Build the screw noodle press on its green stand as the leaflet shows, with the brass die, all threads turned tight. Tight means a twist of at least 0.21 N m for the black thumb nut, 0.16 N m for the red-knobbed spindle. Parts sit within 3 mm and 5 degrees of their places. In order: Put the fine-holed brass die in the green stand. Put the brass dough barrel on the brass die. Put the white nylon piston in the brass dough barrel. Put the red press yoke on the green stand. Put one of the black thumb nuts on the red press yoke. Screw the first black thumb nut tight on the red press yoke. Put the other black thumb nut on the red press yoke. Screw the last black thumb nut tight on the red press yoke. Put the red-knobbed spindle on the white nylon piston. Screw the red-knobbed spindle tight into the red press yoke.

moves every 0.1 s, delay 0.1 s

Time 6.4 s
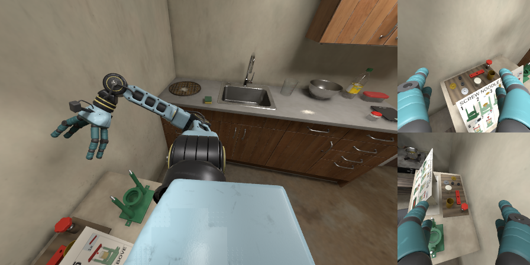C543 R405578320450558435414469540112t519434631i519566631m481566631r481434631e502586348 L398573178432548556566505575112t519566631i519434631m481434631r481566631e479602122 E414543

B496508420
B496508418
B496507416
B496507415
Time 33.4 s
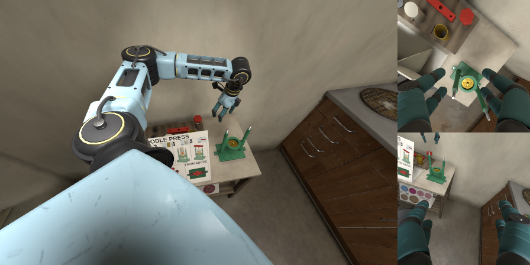C555 R630574234489558581589469534112t519434631i519566631m481566631r481434631e585582147 L524615362492599508567499575060t519538631i519462631m481462631r481538631e450551346 E549554

L442538515496483495500
L444543507497485496500
L445546502498486497500
L447549499499487497500
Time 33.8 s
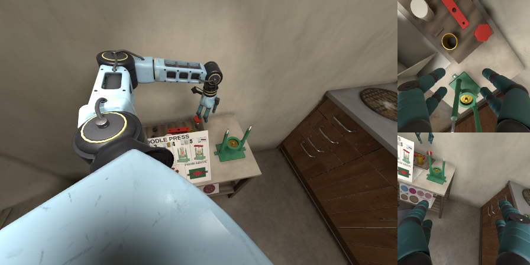C555 R630573234489558581589469534112t519434631i519566631m481566631r481434631e586582147 L506627367497600502551500586060t519538631i519462631m481462631r481538631e436554341 E549554

L451551498499488498500
L461555496499491498500
L473557496499494499500
L485551495
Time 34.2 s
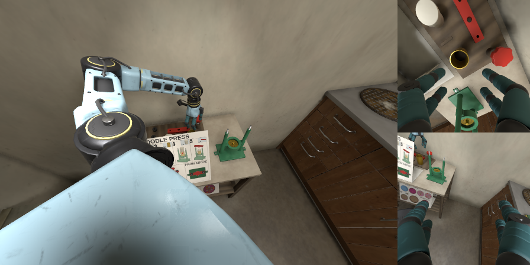C555 R630573234489558581589469534112t519434631i519566631m481566631r481434631e586581148 L492645367500600500540500592060t519538631i519462631m481462631r481538631e430555338 E549554

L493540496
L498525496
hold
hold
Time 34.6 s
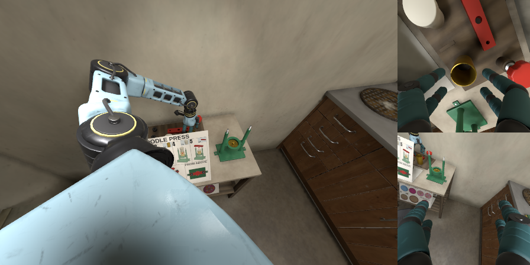C555 R630574234489558581589469534112t519434631i519566631m481566631r481434631e586581147 L489657366500600499538501592060t519538631i519462631m481462631r481538631e433558339 E549554

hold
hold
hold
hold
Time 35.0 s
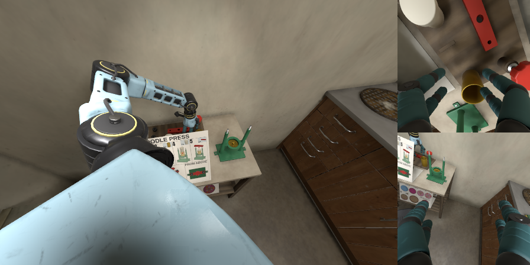C555 R630574234489558581589469534112t519434631i519566631m481566631r481434631e586581148 L489658365500600500538500592060t519538631i519462631m481462631r481538631e433558339 E549554

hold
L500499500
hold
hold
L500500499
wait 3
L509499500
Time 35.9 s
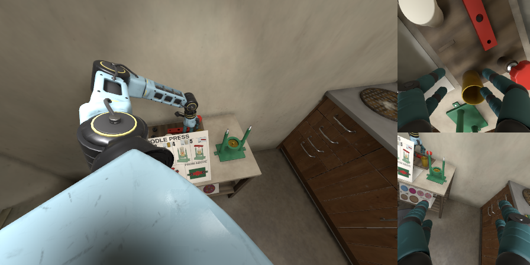C555 R630574234489558581589469534112t519434631i519566631m481566631r481434631e586581147 L489658366500600500538500592060t519538631i519462631m481462631r481538631e433558339 E549554

L520499501
L531500502
L536502502e529506511
L529508502501499499500
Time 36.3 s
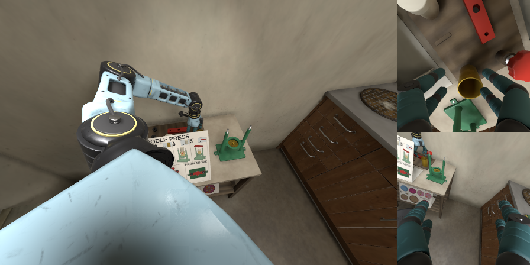C555 R630574234489558581589469534112t519434631i519566631m481566631r481434631e586581147 L498658366500600499538501592060t519538631i519462631m481462631r481538631e439560342 E549554

L518514501
L508518500
L502519499
L500514499
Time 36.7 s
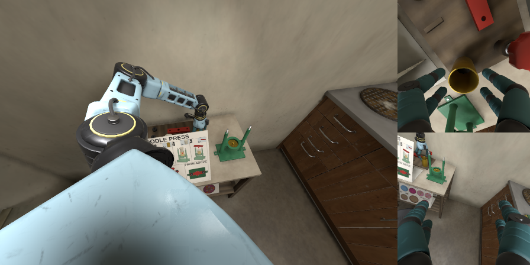C555 R630573234489558581589469534112t519434631i519566631m481566631r481434631e586581147 L502663367500600500537500593060t519538631i519462631m481462631r481538631e445563343 E549554

hold
hold
hold
hold
Lt500495500i500505500m500505500r500495500
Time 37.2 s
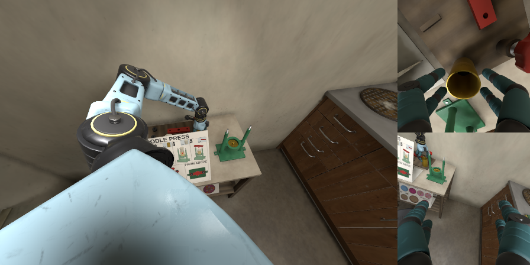C555 R630573234489558581589469534112t519434631i519566631m481566631r481434631e586581147 L502665366500600500538500593059t519538631i519462631m481462631r481538631e446564343 E549554

hold
Lt500495500i500505500m500505500r500495500
Lt500495500i500505500m500505500r500495500
Lt500495500i500505500m500505500r500495500
Lt500495500i500505500m500505500r500495500
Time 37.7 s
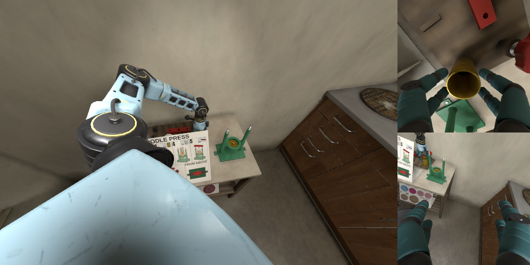C555 R630573234489558581589469534112t519434631i519566631m481566631r481434631e586581147 L502665366501600500538500593047t519531631i519468631m481468631r481532631e446563343 E549554

Lt500495500i500505500m500505500r500495500
Lt500501500i500499500m500505500r500495500
Lt500495499i500507499m500507499r500493499
Lt500485496i500522494m500521494r500479494
Lt500476492i500535487m500533487r500467487
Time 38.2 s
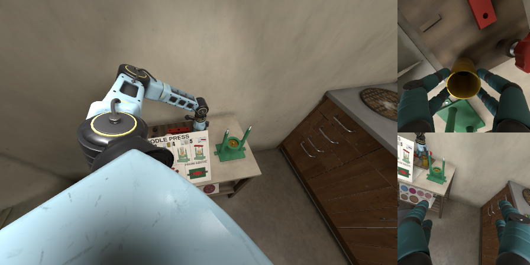C555 R630573234489558581589469534112t519434631i519566631m481566631r481434631e586581147 L502665366500600500538500593040t519527631i519472631m481472631r481527631e446563343 E549554

Lm500533486r500468486
Lt500484495i500526491m500526491r500475491
Lr500476491
Lt499484495
hold
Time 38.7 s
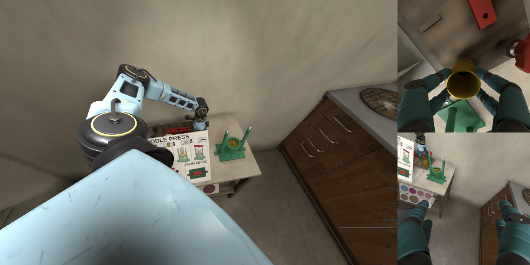C555 R630573234489558581589469534112t519434631i519566631m481566631r481434631e586581147 L502665366500600500538500593038t519526630i519472631m481473631r481526631e446564343 E549554

hold
L499489499
L500478499
L504466500t499483495i500528490m500527490r500474490
L509460500500501501500t499480494i500531488m500531488r500471488
L520455500t499478492i500535485m500534485r500467485
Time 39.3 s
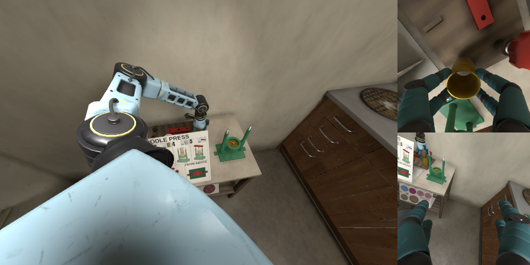C555 R630573234489558581589469534112t519434631i519566631m481566631r481434631e586581147 L503659366501600500538499593038t519526630i519472631m481473631r481526631e443561343 E549554

L531453501t499477492i500536484m500536484r500466485
L540452502
L546452502
L549452500e532491508
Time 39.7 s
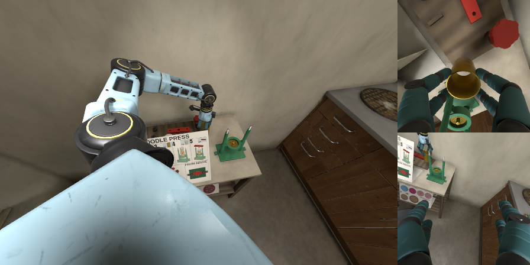C555 R630573234489558581589469534112t519434631i519566631m481566631r481434631e586581147 L513644367500600500538500592037t519526630i519473631m481473631r481526631e448558344 E549554

L550452496e537488508
L550453490
L549454485
L548457478
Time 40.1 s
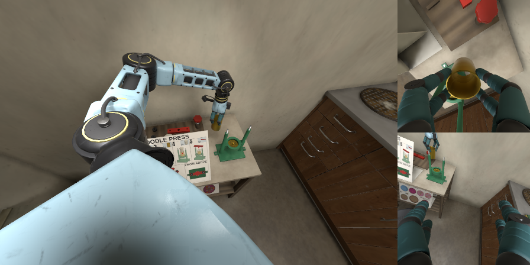C555 R630574234489558581589469534112t519434631i519566631m481566631r481434631e585582147 L529629366499600500538500592037t519526630i519473631m481473631r481526631e459554346 E549554

L547462471
L541473460500500499500
L533487452
L522509457
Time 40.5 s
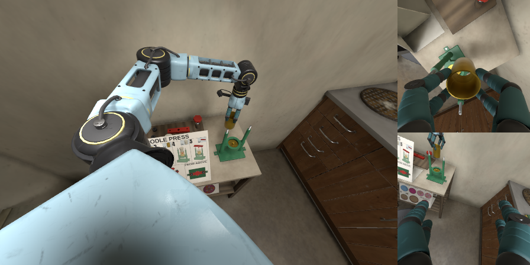C555 R630574234489558581589469534112t519434631i519566631m481566631r481434631e585582147 L544618356500600500538500592037t519526630i519473631m481473631r481526631e469552347 E549554

L512529469
L505544484
L501549494
L499545498
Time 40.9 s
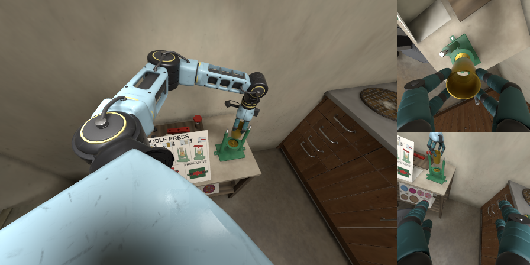C555 R630574234489558581589469534112t519434631i519566631m481566631r481434631e585582148 L549627346500600500538500592037t519526630i519473631m481473631r481526631e474557346 E549554

L498536500
L498522499
hold
L497503499
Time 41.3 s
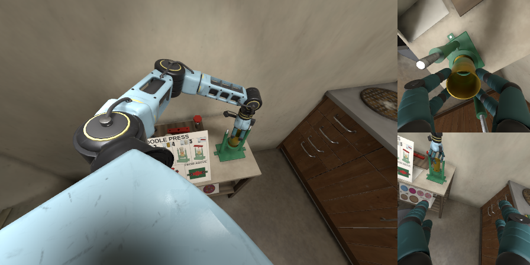C555 R630574234489558581589469534112t519434631i519566631m481566631r481434631e585582147 L549639346500600500538500592037t519526630i519473631m481473631r481526631e475561345 E549554

hold
hold
hold
L499498500
hold
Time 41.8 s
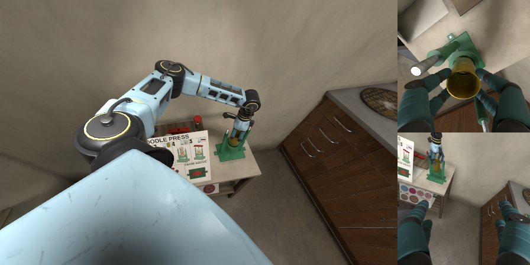C555 R630574234489558581589469534112t519434631i519566631m481566631r481434631e585582147 L549640346500600500538500592037t519526630i519473631m481473631r481526631e475561345 E549554

hold
L498498500
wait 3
L499501499
L499504499
L499506499
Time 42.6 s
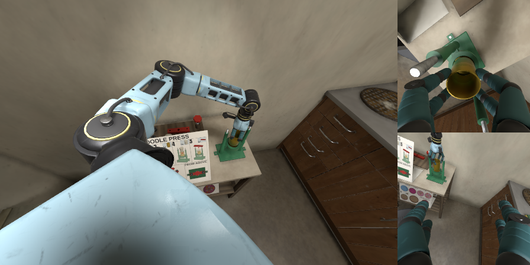C555 R630574234489558581589469534112t519434631i519566631m481566631r481434631e585582147 L549640346500600500538500592037t519526630i519473631m481473631r481526631e475561345 E549554

L499507499
L499509499e506500499
L499510499e506501499
L499507500
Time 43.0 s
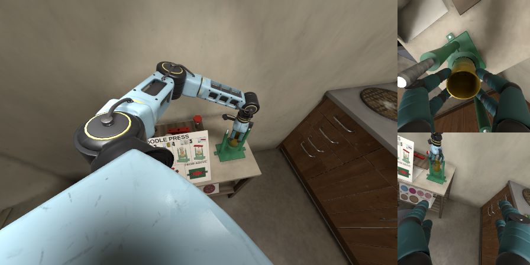C555 R630573234489558581589469534112t519434631i519566631m481566631r481434631e585582147 L549644346500600500538500592037t519526630i519473631m481473631r481526631e476562345 E549554

hold
L498500500
Li501536483m501536483r501466484
hold
hold
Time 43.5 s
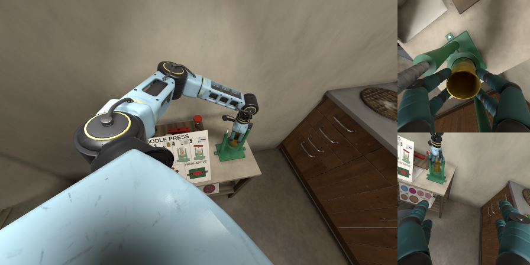C555 R630573234489558581589469534112t519434631i519566631m481566631r481434631e585581147 L549645346500600500538500592038t519527630i519472631m481473631r481526631e477562345 E549554

L499500499t500488497i501519494m501519494r501482494
Lt500499500i500499500m500499500r500499500
Lt500502500i500498500m500498500r500502500
Lt500504500i500496500m500496500r500504500
Lt499510500i500491500m500490500r500511500
Lt499511500i500490500m500490500r500512500
Lt499507500i500494500m500493500r500508500
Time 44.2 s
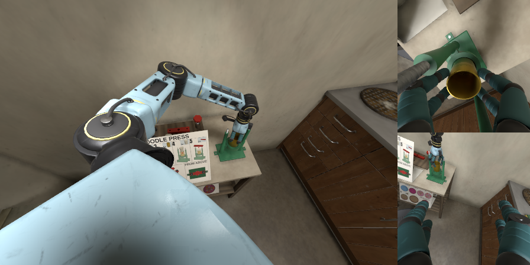C555 R630573234489558581589469534112t519434631i519566631m481566631r481434631e585581147 L549645346500600500538500592052t519534631i519466631m481466631r481533631e477562345 E549554

Lt500502500r500503500
hold
L499499500
L499492500
L499482500
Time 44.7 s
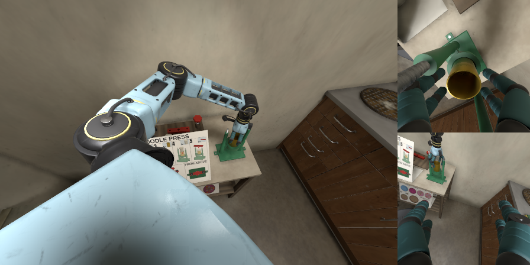C555 R630573234489558581589469534112t519434631i519566631m481566631r481434631e585581147 L549644346500600500538500592060t519538631i519462631m481462631r481539631e477562345 E549554

L498467500
L498452500
L497441502
L495437507
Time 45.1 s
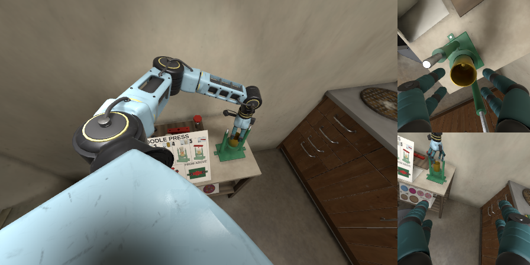C555 R630573234489558581589469534112t519434631i519566631m481566631r481434631e585581147 L549631346501600500538499592060t519538631i519462631m481462631r481539631e474557346 E549554

L489447519
L481466536
L469487547
L459502550
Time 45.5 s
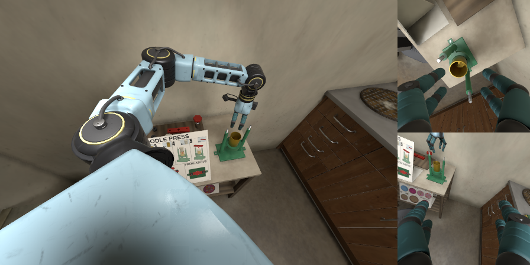C555 R630573234489557581589469534112t519434631i519566631m481566631r481434631e585581148 L544618356500600500538500592060t519538631i519462631m481462631r481539631e468552347 E549554

L449512542
L442517532
L438520524
L436522519e454500492
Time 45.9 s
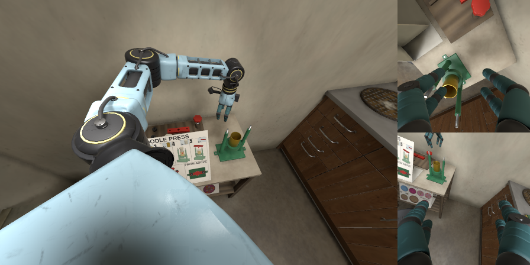C555 R630573234489558581589469534112t519434631i519566631m481566631r481434631e586581147 L527622368501600500538500592060t519538631i519462631m481462631r481539631e454553346 E549554

L435523515
L435524511
L434524506
L434524501
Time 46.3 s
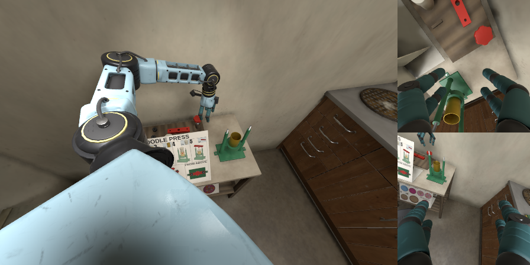C555 R630574234489558581589469534112t519434631i519566631m481566631r481434631e586582147 L506631372501600500538500592060t519538631i519462631m481462631r481539631e439554342 E549554

L434524496
L435524491
L436523486
L436523483
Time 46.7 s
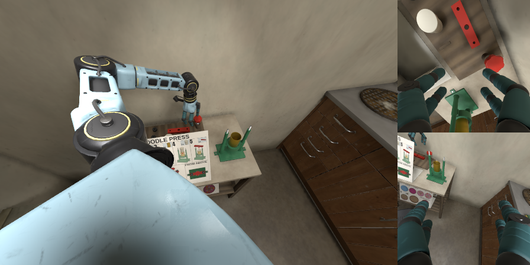C555 R630574234489558581589469534112t519434631i519566631m481566631r481434631e586582147 L485639371501600500538500592060t519538631i519462631m481462631r481539631e425553335 E549554

L437523481
L437524480e469492472
L441526479e474493475
L447531480e482496482
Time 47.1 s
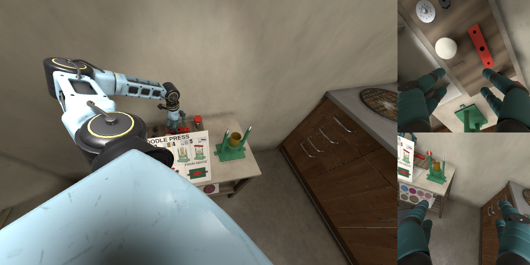C555 R630573234489558581589469534112t519434631i519566631m481566631r481434631e586581148 L465647365500600500538500592060t519538631i519462631m481462631r481539631e414550325 E549554

L460534482e492499492
L475534487e502501501
L487526492e506503505
L495515496e504503504
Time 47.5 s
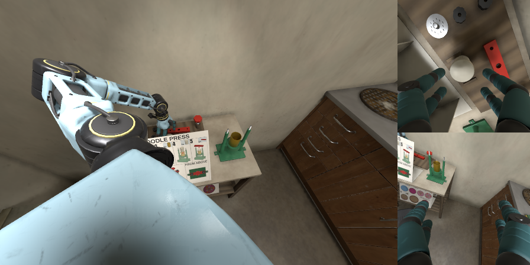C555 R631574234489558581589469534112t519434631i519566631m481566631r481434631e586581148 L455658360500600500538500592060t519538631i519462631m481462631r481539631e413550324 E549554

hold
hold
hold
hold
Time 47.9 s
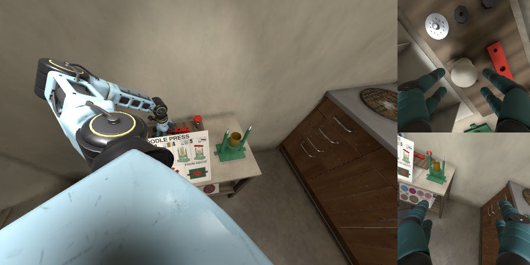C555 R630573234489558581589469534112t519434631i519566631m481566631r481434631e586581148 L454659360500600500538500592060t519538631i519462631m481462631r481539631e413550324 E549554

hold
hold
L500500499
hold
L500500499
L500500499
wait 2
